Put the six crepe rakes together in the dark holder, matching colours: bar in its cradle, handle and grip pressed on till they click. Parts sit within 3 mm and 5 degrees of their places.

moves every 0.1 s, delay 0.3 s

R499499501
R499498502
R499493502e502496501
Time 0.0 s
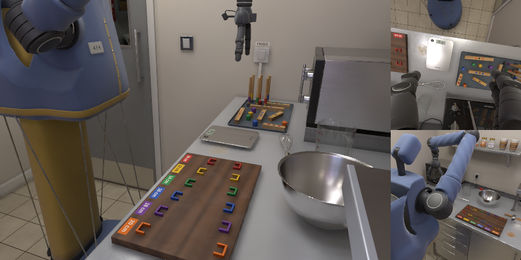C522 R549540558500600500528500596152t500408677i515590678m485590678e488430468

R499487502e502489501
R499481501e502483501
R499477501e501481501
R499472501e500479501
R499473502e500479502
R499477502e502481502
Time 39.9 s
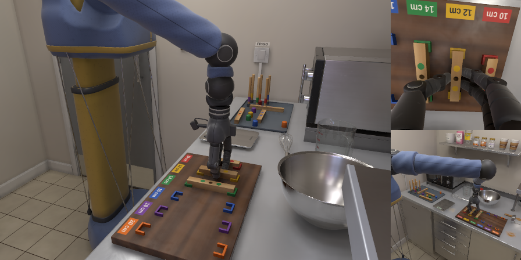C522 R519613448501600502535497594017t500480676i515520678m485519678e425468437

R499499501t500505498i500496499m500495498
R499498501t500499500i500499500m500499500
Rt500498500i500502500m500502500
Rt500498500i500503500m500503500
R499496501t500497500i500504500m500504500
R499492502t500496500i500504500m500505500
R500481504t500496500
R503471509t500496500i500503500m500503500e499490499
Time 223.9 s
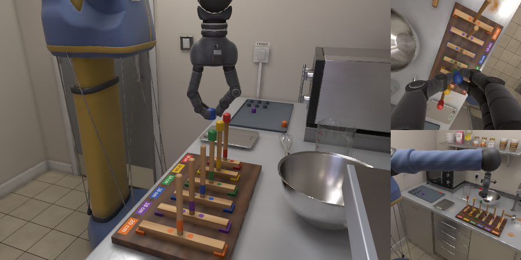C522 R511556424500600502400500502009t500484675i515516678m485516677e406448436

R498514499e506503500
R500504502
R499499502
hold
hold
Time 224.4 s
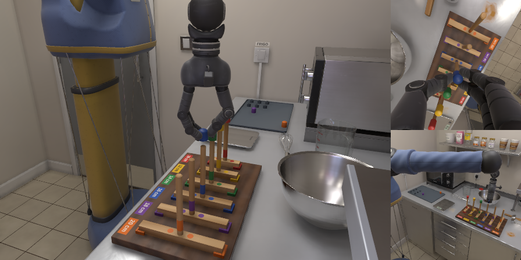C522 R506566413500600501400500502009t500484675i515516678m485516677e404450435

R500502501500500501500
R500506501
R500508502
R499507502
R499506502499500500500
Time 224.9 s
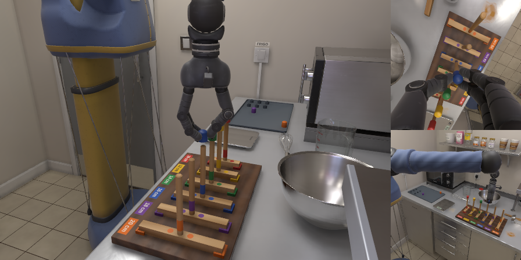C522 R506567413499600501400499502009t500484675i515516678m485516677e404450435

R499505502
R499503502
hold
hold
hold
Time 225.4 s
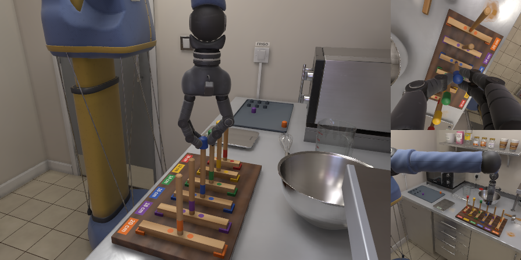C522 R507571413499600500400499502009t500484675i515516678m485516677e406451435

R499501501
R499505501
R499507502
R499506502t500528485i500475488m500475488
R499508502
R499510501
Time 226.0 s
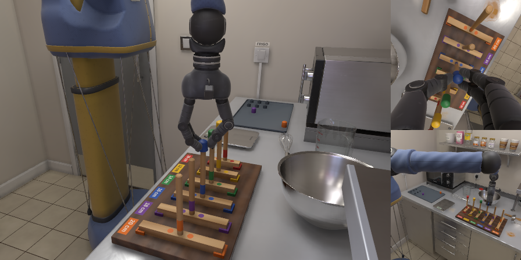C522 R507573413499600500400499502009t500484675i515516677m485516677e406452435

Rt500530484i500476490m500477490
hold
hold
R498506501
R498502501
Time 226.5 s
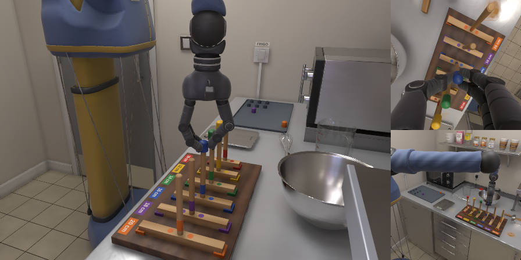C522 R507573414499600500400499502009t500484675i515516677m485515677e407452435

R498498502
R498494502
hold
hold
hold
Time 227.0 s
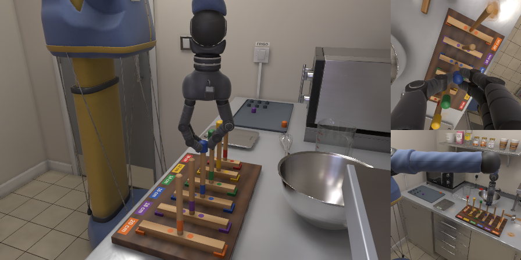C522 R507573413498600500400498502009t500484675i515516677m485516677e407452435

hold
hold
hold
R500499501t500515493i500487495m500488495
R500501502t500499500i500499500m500499500
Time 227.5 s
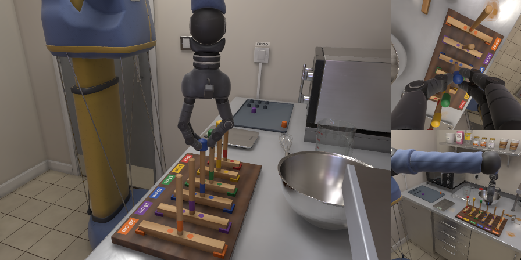C522 R506572413499600500400499502009t500484675i515516677m485516677e406452435

R499500502t500499500i500501500m500501500
Rt500498500i500503500m500503500
Rt500498500i500504500m500504500
R499495502t500493500i500508500m500508500
R500483504t500491500i500509500m500509500
R502471509t500495500i500504500m500505500
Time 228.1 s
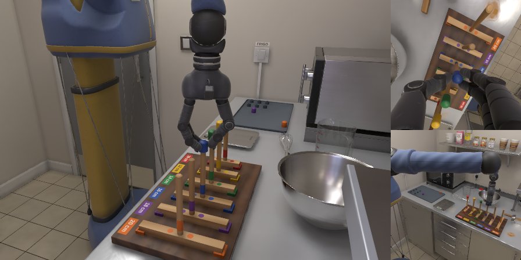C522 R507573413499600500400499502014t500481676i515518678m485517678e406452435

R508470525t500496500i500503500m500504500e505490501
R514478543e511490501
R519488553e520490502
R520497556
R521500556
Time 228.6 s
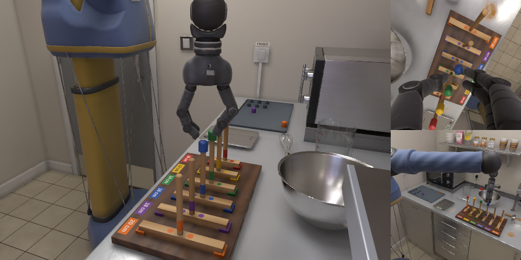C522 R508564418499600500400499502030t500473676i515526678m485526677e405450435

R520501556
R519501556e527495503
R519502557e530495504
R520503556e532495505
R520505556e536496507
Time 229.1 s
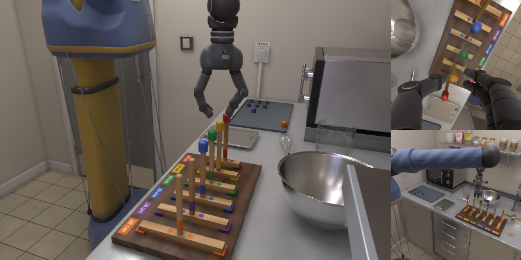C522 R519562448499600499400499502033t500472676i515527678m485527678e418445437

R520506556e537497508
R520507556e538499509
R519508555e539502510
R519509555e542502513
R519509555e542502514
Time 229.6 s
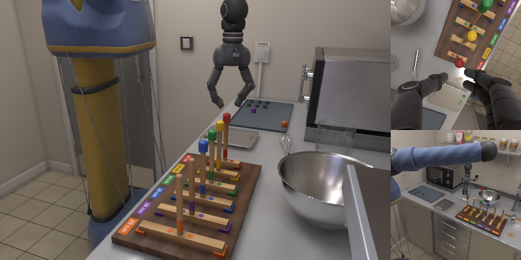C522 R529565475499600499400499502033t500472676i515527678m485527678e434442440

R519509555e544503517
R519509555e543504518
R520510555e544507520
R519510555e544508522
R519510555e543506524
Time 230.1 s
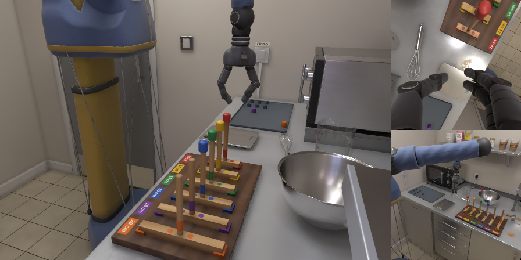C522 R539570503498600500400499502033t500472676i515527678m485527678e457442448

R519509555
R520509555
R519509555
R519510555e542510534
R519510555e541509536
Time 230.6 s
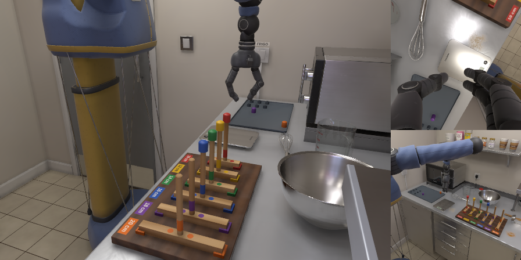C522 R549576531499600500400499502033t500472676i515527678m485527678e482444462

R520509555e539511537
R519509555e536513537
R519510555e534514538
R520510555e533513540
R519510555e532514543
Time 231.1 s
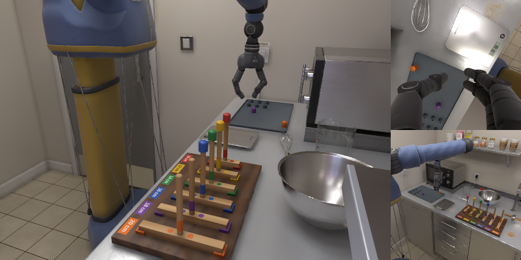C522 R560582560498600500400498502033t500472676i515527678m485527678e504449481

R519510555e530513544
R519510555
R520509555
R519512553
R516521546
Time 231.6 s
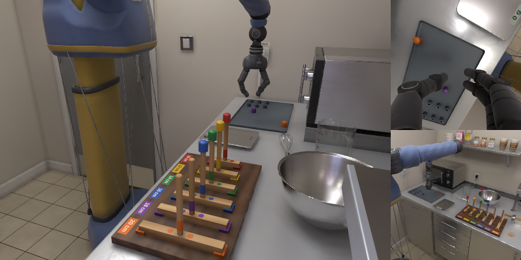C522 R570588588498600500400498502033t500472676i515527678m485527678e522455504

R512531536
R506530521
R502523508e504514512
R499512501e501508503
hold
